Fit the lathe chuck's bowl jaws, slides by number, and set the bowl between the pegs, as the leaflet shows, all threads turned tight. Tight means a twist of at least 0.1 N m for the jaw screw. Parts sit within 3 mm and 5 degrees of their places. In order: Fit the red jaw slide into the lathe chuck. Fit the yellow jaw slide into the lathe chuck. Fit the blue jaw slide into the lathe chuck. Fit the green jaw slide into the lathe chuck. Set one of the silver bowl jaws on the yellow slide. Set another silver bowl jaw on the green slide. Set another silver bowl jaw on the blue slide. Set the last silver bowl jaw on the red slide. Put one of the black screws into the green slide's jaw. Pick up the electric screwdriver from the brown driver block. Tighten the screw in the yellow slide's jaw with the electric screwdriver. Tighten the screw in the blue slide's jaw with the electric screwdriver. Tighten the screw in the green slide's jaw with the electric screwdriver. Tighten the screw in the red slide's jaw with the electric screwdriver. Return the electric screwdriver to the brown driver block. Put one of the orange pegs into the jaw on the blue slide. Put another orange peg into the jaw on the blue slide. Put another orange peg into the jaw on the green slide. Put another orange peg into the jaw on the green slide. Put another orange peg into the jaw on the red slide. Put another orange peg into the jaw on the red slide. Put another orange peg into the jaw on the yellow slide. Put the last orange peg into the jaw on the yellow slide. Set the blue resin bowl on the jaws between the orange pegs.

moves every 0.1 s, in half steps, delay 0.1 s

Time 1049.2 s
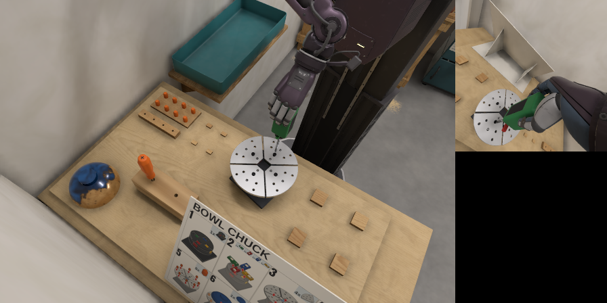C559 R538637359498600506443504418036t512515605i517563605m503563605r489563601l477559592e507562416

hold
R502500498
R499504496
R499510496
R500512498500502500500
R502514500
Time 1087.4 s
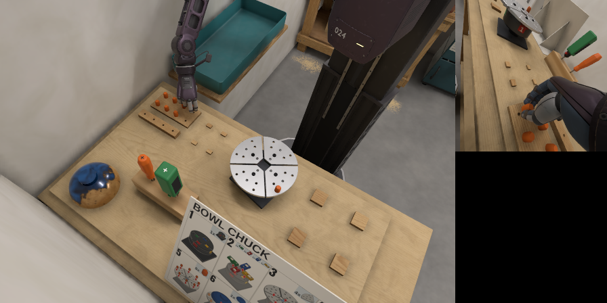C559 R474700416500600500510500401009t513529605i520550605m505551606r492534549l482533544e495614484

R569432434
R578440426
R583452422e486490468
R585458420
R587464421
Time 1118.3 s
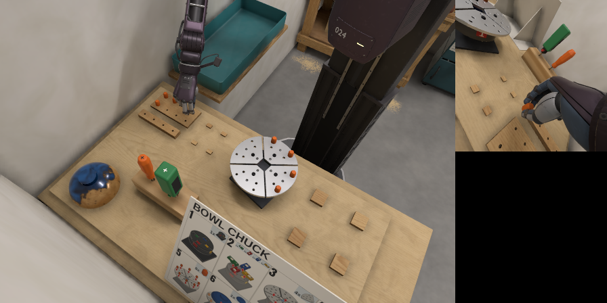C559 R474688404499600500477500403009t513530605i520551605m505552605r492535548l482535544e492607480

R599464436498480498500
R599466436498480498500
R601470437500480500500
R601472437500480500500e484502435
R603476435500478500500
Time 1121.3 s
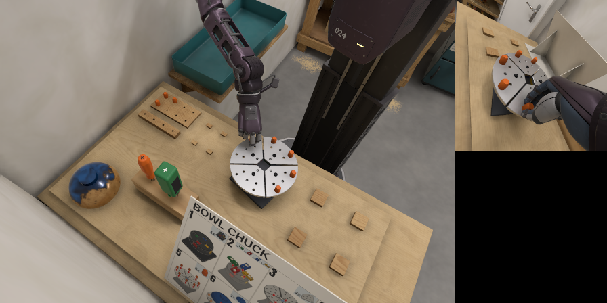C559 R521684374500600499511500401010t513529605i520551605m505552605r492535548l482535544e488617452

Rt499497500i500503500m500504500
Rt500495500i500505500m500506500
Rt500494500i500505500r500499502l500500501
Rt500496500i500502500m500500499r500498503l501498503
Rm500498500r500499505
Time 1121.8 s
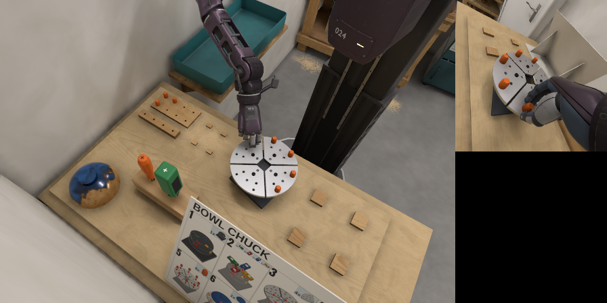C559 R521684374500600499511499401020t513524605i520556606m505558606r492535549l482535544e488617452

Rt500500499m500498500l500499502
Rr500501503l500500501
R502496498r500500502l500500501
R502482498l500499502
R500466502l500500501
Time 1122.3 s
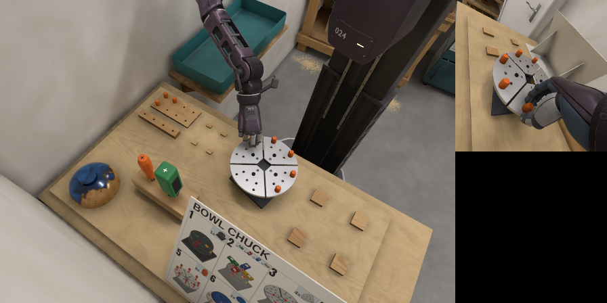C559 R521684374500600499511500401021t513523604i520556606m505556605r492534554l482533547e488617452

R488456513500504500500l500500502
R472456527500508500500t500496500i500504500m500504500e497462540
R445470547500514500500e501464567
R425488565500518500500e507466588
R412504575500520500500e516480595
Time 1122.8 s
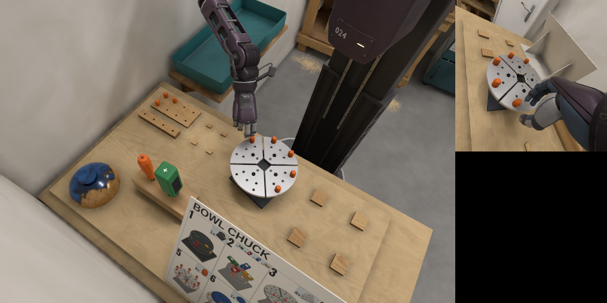C559 R516676378500600499506499400026t513520604i520559606m505559605r492534555l482533550e487610459

R409512577500520500500
R410518575502520500500
R410522573502522500500
R410526573502522500500
R410530575500522500500
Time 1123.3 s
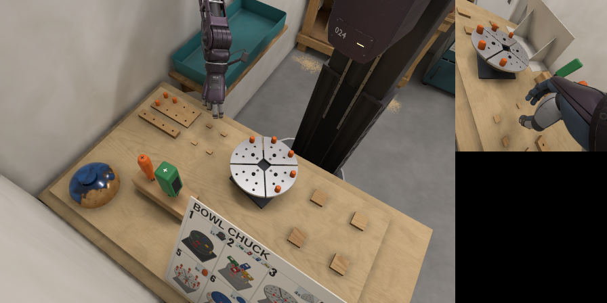C559 R496678395500600500491500400028t513519604i520560606m505560605r492534555l482533550e492607480

R412532575500520500500
R412534575500520500500
R414536571502520500500e510494519
R414540571502520500500e505500509
R417542568502520502500e503512504
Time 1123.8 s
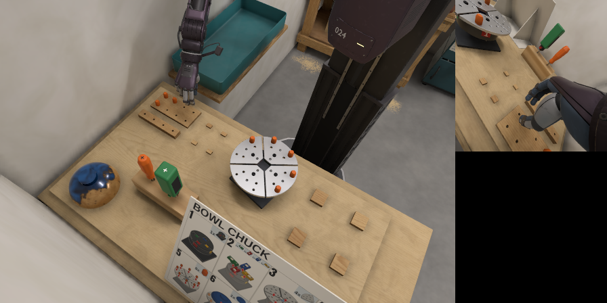C559 R472687415501600500472500404028t513519604i520560606m505560605r492534555l482533550e497606490

R423546563500518502500e504526503
R443540547500514502500
R466530528500508500500
R486518512
R496510503
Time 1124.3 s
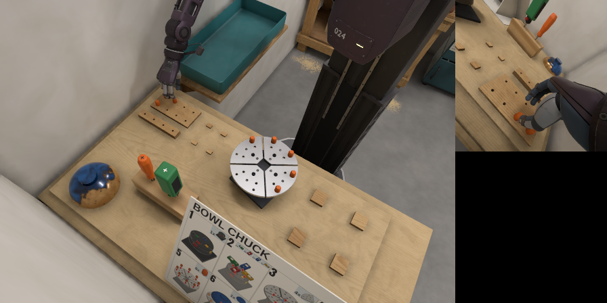C559 R456696428500600500460500408028t513519604i520560606m505560605r492534555l482533550e497611490

hold
hold
hold
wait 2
R502512498502502502500
R502524498
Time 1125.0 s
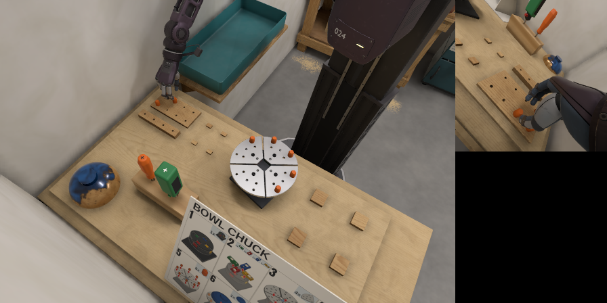C559 R455698429501600500460500408028t513519604i520560606m505560605r492534555l482533550e497612489

R502532498
R502530498t500505500i500494500m500495500
R504528499
R504522499i499493500m500495500
R504514499t500504501i499493500m500495500
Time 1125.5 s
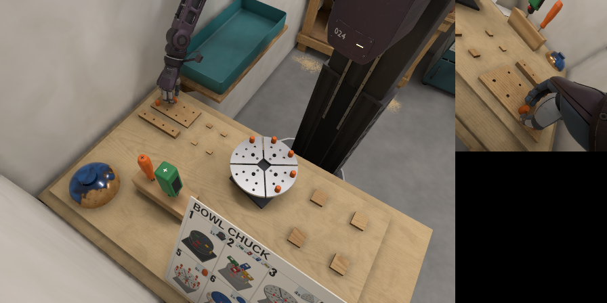C559 R455705429500600500459500409021t513522604i520556606m505556605r492534555l482533550e496616487

R502504500i500494500m500495500
Rt500504500i500493500m500494500
Rt500506500i500498500m500494500
Rt500504499i500497499m500499499
Rt500508498i499495498m500497498l500500499
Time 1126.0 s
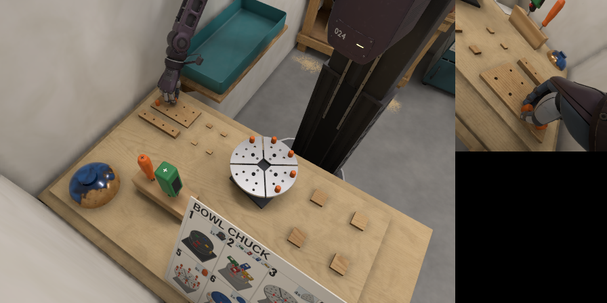C559 R455707429500600500459500409011t513526605i520549607m506550606r492534555l482533550e496617486

Rr500500498l500500498
Rt500506498
Rt501506498r500500497l501500498
Rl501501498
hold
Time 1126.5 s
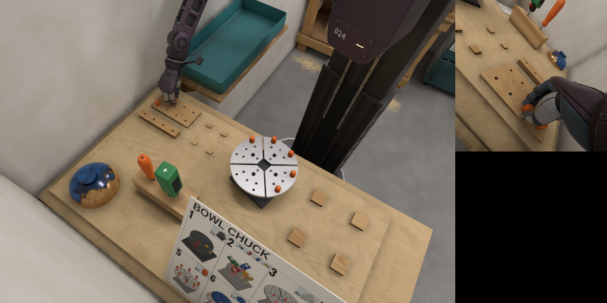C559 R455707429500600500459500409010t513527605i520549606m506550606r492534553l482533548e496617486

R502490498r499501498l500501499
R504476499t501507498i499495498l500501499
R512462487
R528452469l500500499
R543452449e491460493
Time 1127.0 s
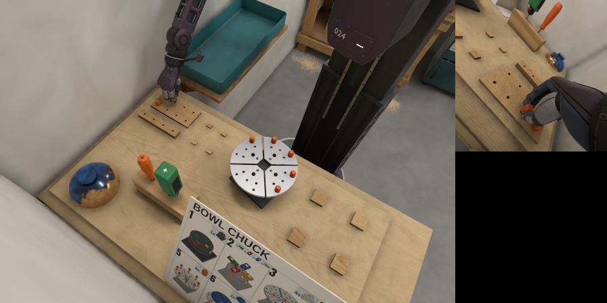C559 R456702428500600500459500409010t513527605i521548606m506550606r491535550l482534546e496614487

R550454438t501508498r500501499e496478497
R553460436t501509497i499495498m499496498
R559460431r500501499l500500499
R567456422r500500499
R572456415
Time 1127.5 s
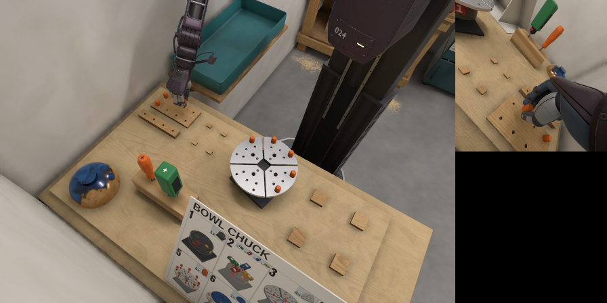C559 R468692413500600501459500409009t513527604i521548605m505549605r491536549l482534545e495610487

R574456409
R574460409
R574462409498498498500e478506437
R576466409
R576468409
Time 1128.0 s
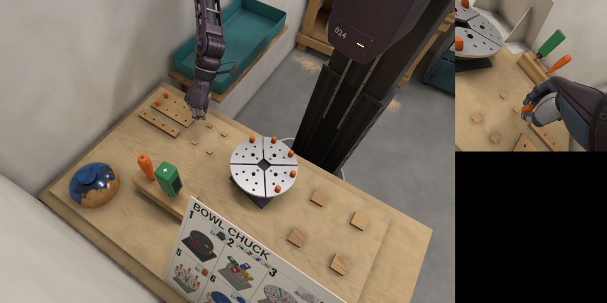C559 R485682392500600500459500409009t513527604i521548605m505549605r491535549l482534544e491612477

R579472407
R577474407
R576484409e494512394
R574494413
R557508431
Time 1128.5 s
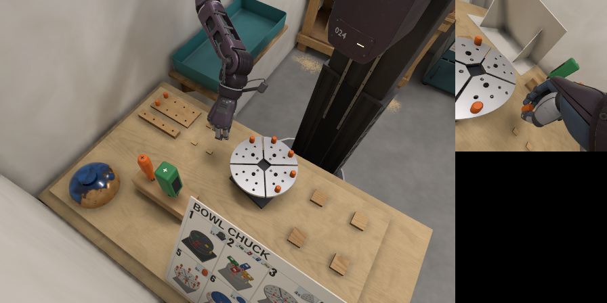C559 R503676370500600500459500409009t513527604i521548605m505549605r491535549l482534544e488615455

R538518455
R519520480
R509514493
R504506499
hold
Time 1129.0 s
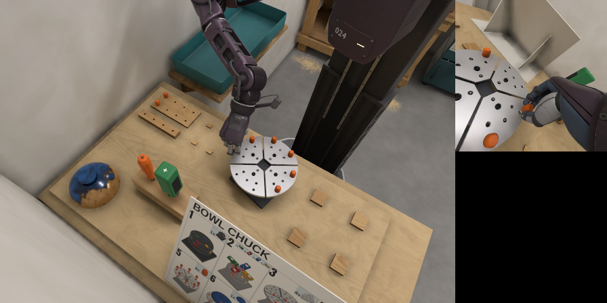C559 R510680362500600500459500409009t513527604i521548605m505549605r491535549l482534544e489620442

hold
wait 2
R504504501
R504510501
R504516501
R504516501
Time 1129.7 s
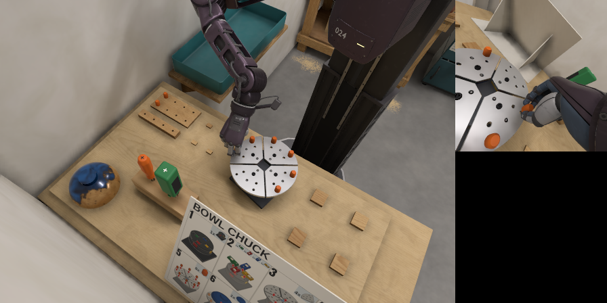C559 R510681362500600500460500409009t513527604i521548605m505549605r491535549l482534544e489620442

R504512501
hold
Rt502508498i498494498
hold
hold
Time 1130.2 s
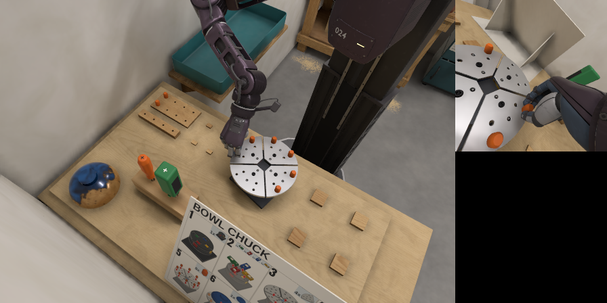C559 R510683362500600500460500409009t513527604i520548605m505549605r491535549l482534544e490622442

R502504500
R502508500t501506499i499496499m500497499
Rt500502500i500499500m500499500
Rt500499500i500501500m500501500
R504500499t500497500i500503500m500503500
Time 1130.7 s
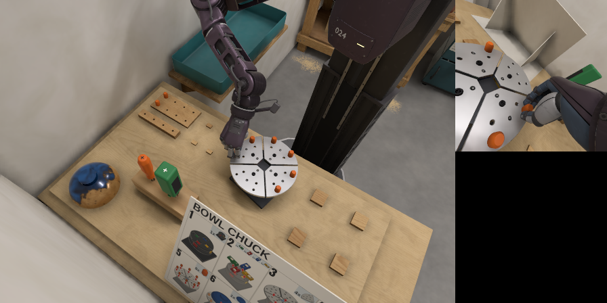C559 R510684362500600500460500409011t513526605i520549606m505549605r491535549l482534544e490623442

Rt500496500i500504500m500505500
Rm500504500
Rt500499500i500505500m500503500r500500502l500500501
Rr500498503l500499503
Rr500498503
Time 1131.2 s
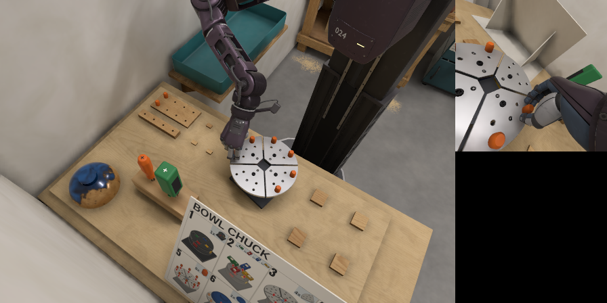C559 R510684362500600500460500409020t513522605i520554606m505555605r492535550l482534545e490623442

Rr500499503l500500503
hold
Rr500500502
R502496500r500500502l501500501
R502482500
R500466502
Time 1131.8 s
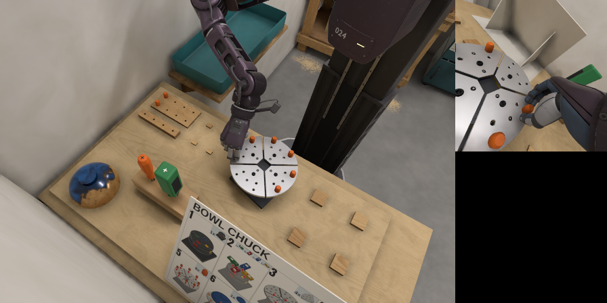C559 R510684362500600500460500409021t513523605i520556606m505555605r492533554l482534549e490623442

R489456511500502502500r500500501l500499501
R475456525500506502500t500496500i500504500m500504500e488462531
R449470548500510500500
R431484566500514500500
R417500576500514500500
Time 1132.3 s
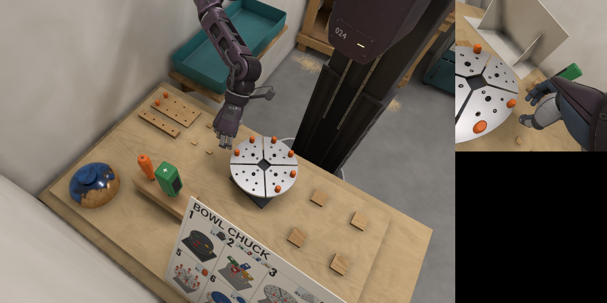C559 R503676368500600500455500410027t513519605i520559606m505559605r492533555l482533550e488616448

R417508578502516500500
R415514578502516500500
R417518576500516500500
R417522576500516502500e515488573
R417524578500516500500e515486558
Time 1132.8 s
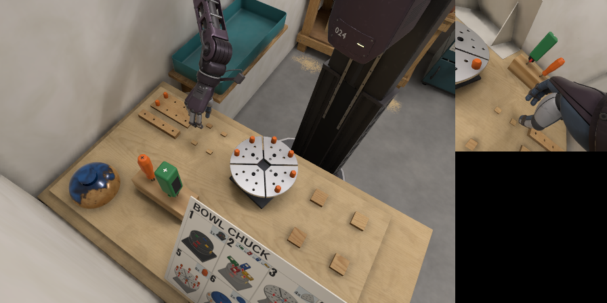C559 R483678387500600500444500417029t513519605i520560606m505559605r492533556l482533550e489614469

R417524576502514500500
R417526576502514500500
R417530576500516502500
R418532574500516502500
R420534574500516502500
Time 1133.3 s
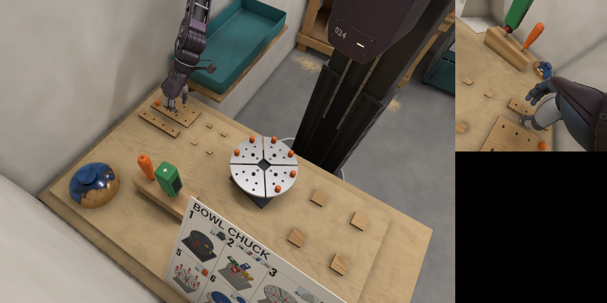C559 R462685406500600500434500425029t513519605i520560606m505559605r492533556l482533550e493612481

R420536574502514500500
R424540571500514500500
R429540565500514502500
R447536548500510502500e494506485
R468528528502506502500
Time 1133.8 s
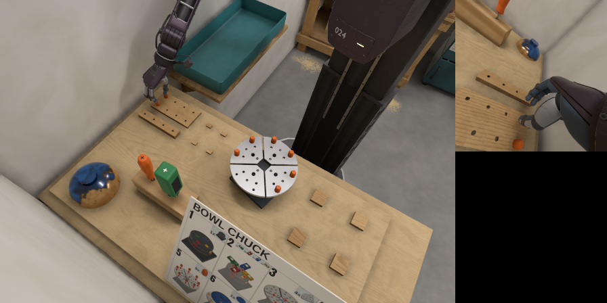C559 R444695423500600500426500433029t513519605i520560606m505559605r492533556l482533550e494613484

R484516512
R495510505
hold
hold
hold
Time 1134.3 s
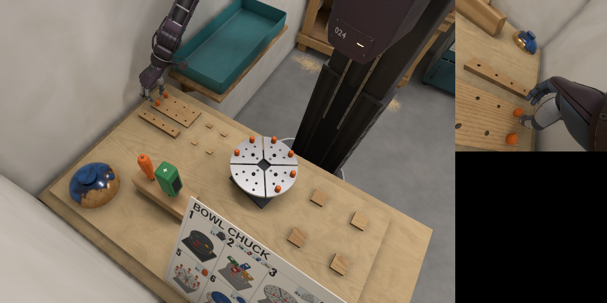C559 R440698426499600500425500434029t513519605i520560606m505559605r492533556l482533550e493614481

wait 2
R502512498498502498500
R502524498
R502532498
R504530499t500508500i500493500m500495500
R502526500
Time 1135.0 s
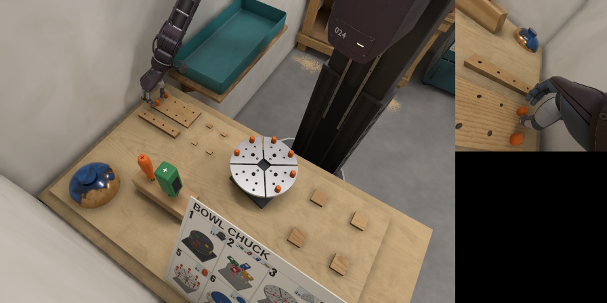C559 R440702426500600500424500435029t513519605i520560606m505559605r492533556l482533550e493616479

R502522500i500493500m500495500
R502514498t500506500i500493500m500495500
Rt500505500i500493500m500495500
Ri499492499m500495500
Rt500503499i499496499m500499500
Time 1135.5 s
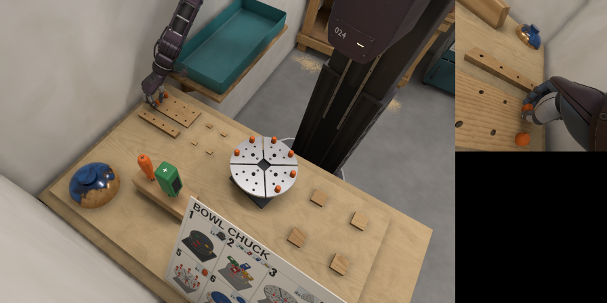C559 R440707426500600500424500435011t513527605i521550607m505551606r492533556l482533550e493619477

Rt501508497i499496498m500498498r500500499
Rt501512496i499495498m500497498r500500497l501500498
hold
Rt501510497
Ri498494498r500500498l501500498
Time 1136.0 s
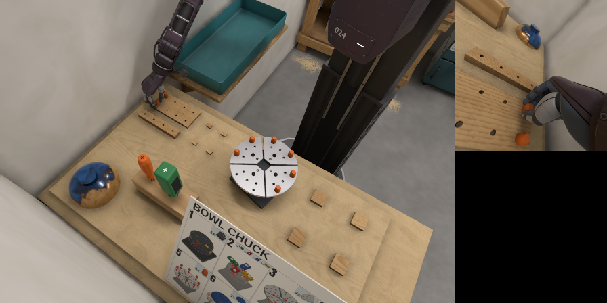C559 R440707426500600500424500435009t512528605i521549606m505551605r492533553l482533548e493619477

hold
hold
R504484499r500500498l500500498
R506470497
R518460482500496500500
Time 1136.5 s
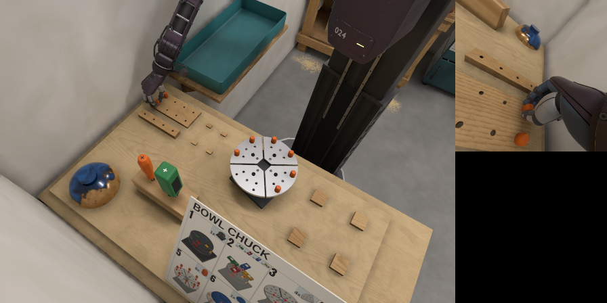C559 R440706425500600500424500435009t512528605i520549606m505551605r492533551l483533546e493618477

R535460464500494500500
R554456443500490500500
R566454428500488500500
R573456417500486500500
R575460417500486500500
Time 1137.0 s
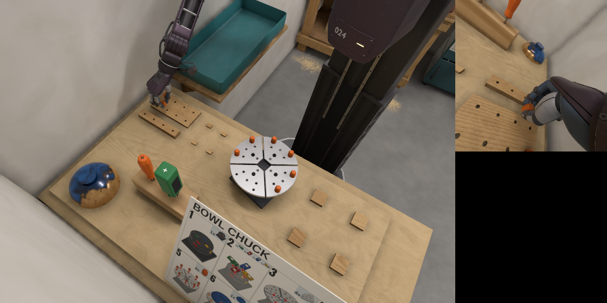C559 R450695414500600500429500430009t512528605i520549606m505551605r492533550l482533545e494615481

R576462415500486500500e489494474
R576462415500486500500e487496464
R576466415500488500500e485498458
R578468413500486500500
R578468413500486500500
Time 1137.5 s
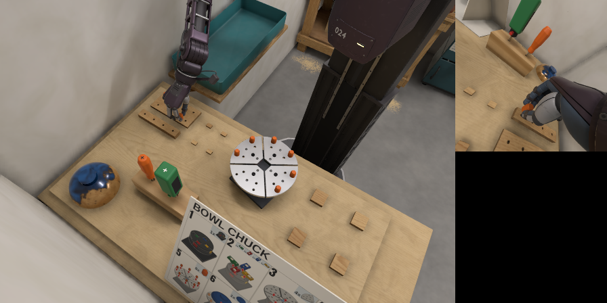C559 R466687396500600500436500423009t512528605i520549606m505551605r492533550l482533545e491615474

R578470413500486500500
R578472413500486498500t502509498m500496498r500501499l500501499
R578474413500486500500e492504424
R578476415500486500500e494500421
R578476411500486500500e497498413
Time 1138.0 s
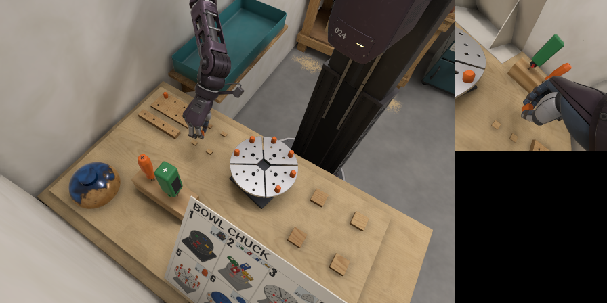C559 R484680375500600500445500416009t513528605i520549606m505551605r492534549l482533544e488616459

R580482414500486500500r500501499l500501500
R578486413500486500500
R578494415500486500500
R571502423500488500500
R554514443498490500500e518510440
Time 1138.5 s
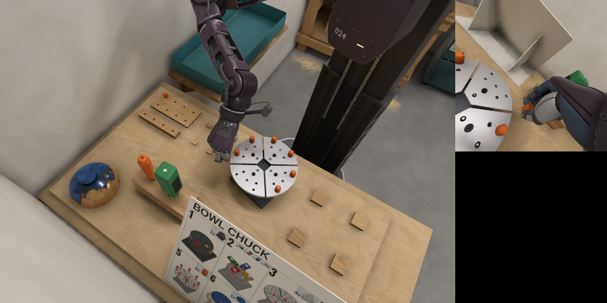C559 R504676352500600500456500410009t513528605i520549606m505550605r492535548l482535544e489618437

R533520466498494500500e515512462
R514518486
R507510495
hold
hold
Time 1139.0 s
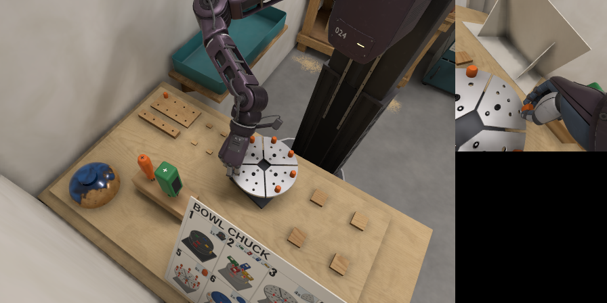C559 R509680346500600500460500409009t513528605i520549606m505550605r492535548l482535544e492620428

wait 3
R504504501
R506510501
R506516499
R504516499
R504512501
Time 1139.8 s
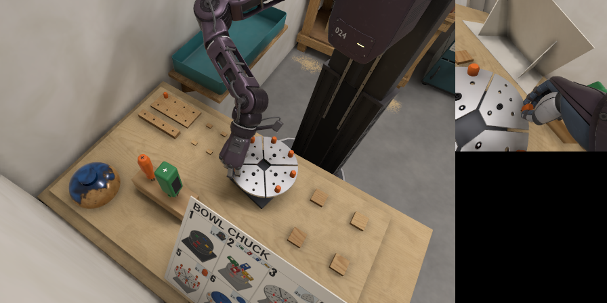C559 R510682345500600500459500409009t513528605i520549606m505550605r492535548l482535544e493621428

hold
hold
R502500498
hold
hold
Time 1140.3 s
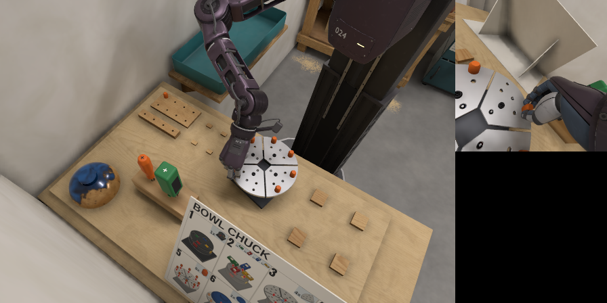C559 R510683346500600500459500409009t513528605i520549606m505550605r492535548l482535544e493623428

hold
R502502500
R502504500t501507498i499496499m500498500
R502504500t500502500i500499500m500499500
Rt500499500i500501500m500501500
Rt500497500i500503500m500503500
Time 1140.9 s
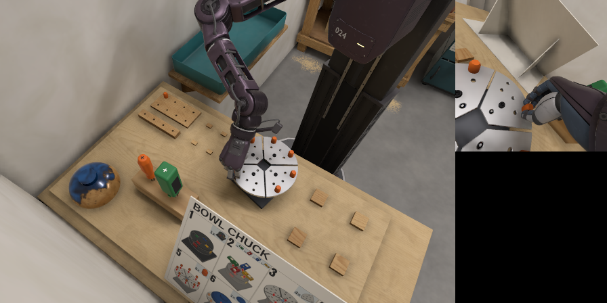C559 R510684346500600500459500409010t513528605i520549606m505551605r492535548l482535544e493623428

Rt500495499i500505499m500505499
Rt500495499i499507499m500506499r500500502l500499502
Rt500497499i500504499m500502500r500499505l500498503
Rt500499500l501498503
Rt500501500l501499502
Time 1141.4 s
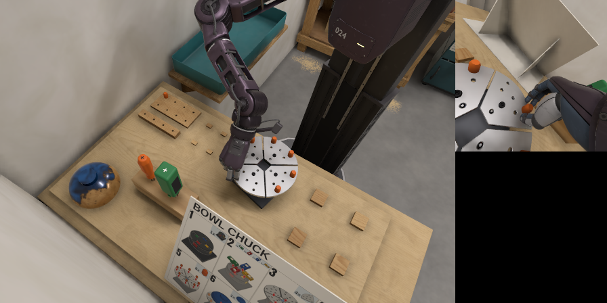C559 R510684346500600500459500409022t512522604i520556605m505557605r492534550l482533546e493623428

Rr500500502
R504496499l500500501
R504482501i500499500r500500502l500500501
R502466502l500500501
R490456515500502502500l500500501
R477458533500504500500t500496500i500504500m500504500l500500501
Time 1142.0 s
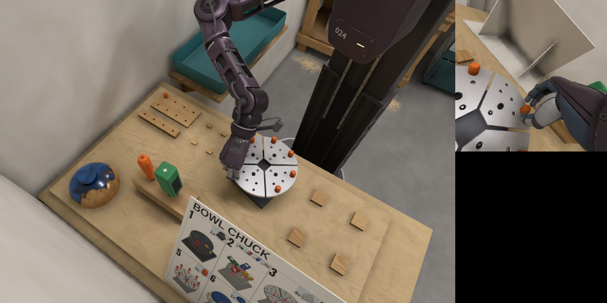C559 R510681346500600500460500409020t512523604i520555605m505556605r492534555l482532549e493622428

R460470561502508500500e478474562
R445486584502512500500e477476586
R435498594500514500500e481480598
R431504598500514500500
R433510596500514500500
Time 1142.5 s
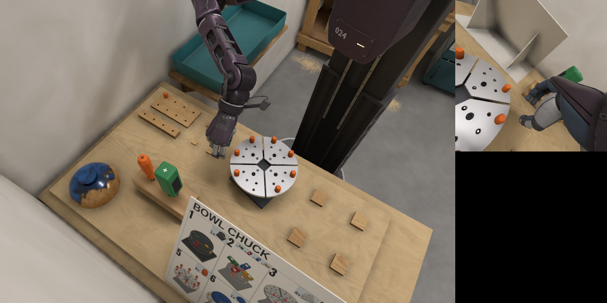C559 R499675361500600500453500412028t512519604i520559605m505560605r492534555l482532550e488616444

R433516596502514500500
R435518596502514500500
R433520596502514500500
R433522598500514500500
R433522596500514500500e520486579
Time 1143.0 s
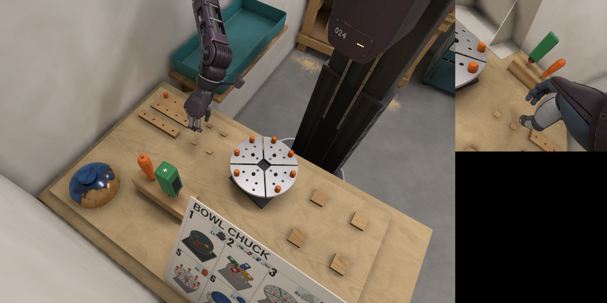C559 R483679384500600500443500418028t512519604i520559605m505560605r492534555l482532550e489615468

R435524594500514500500e521484569
R433526594502514502500
R433528594502512502500
R433530594500512500500
R433530594500514500500
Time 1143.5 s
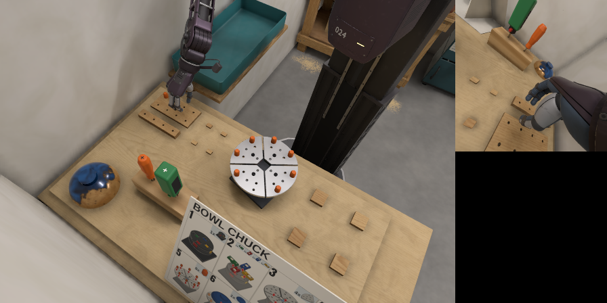C559 R466685407500600500434500425028t512519604i520559605m505560605r492534555l482532550e494612484

R435534592500514500500
R438536589502514502500
R443538581502512502500
R456534561
R473526537500506500500
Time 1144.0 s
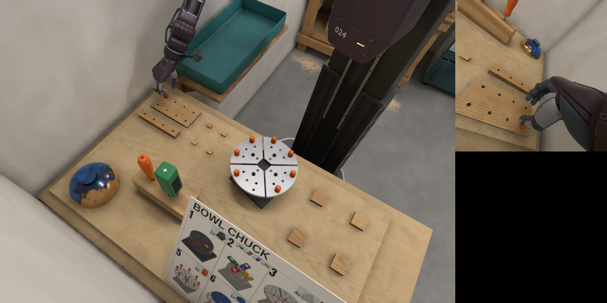C559 R451694430500600501426500432028t512519604i520559605m505560605r492534555l482532550e498612491

R488516517
R497508508
hold
R502500498
hold
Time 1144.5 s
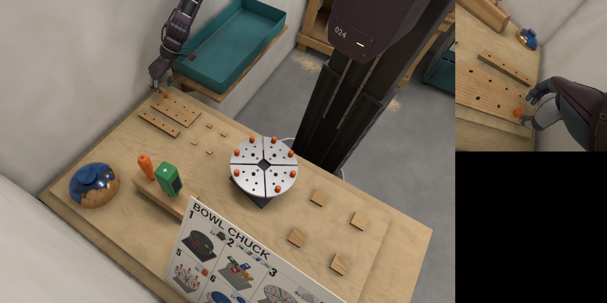C559 R447698435500600500425500434028t512519604i520559605m505560605r492534555l482532550e498613491

hold
hold
R502512498
R500526498
R500534498
R500532498498500500500t500505500i500496500m500495500
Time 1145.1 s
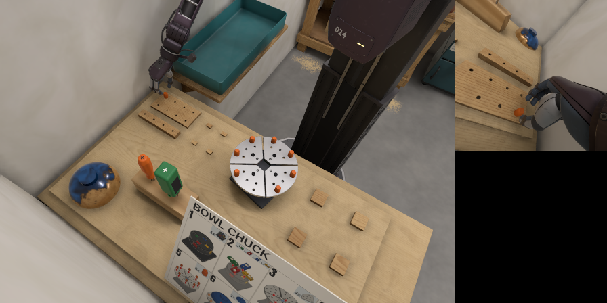C559 R447700435500600501425500434028t512519604i520559605m505560605r492534555l482532550e498614490

R502528498
R502524498i500496500m500495500
R502514498t500504500i500496500m500495500
Ri500496500m500495500
Rt500504500i500495500m500495500
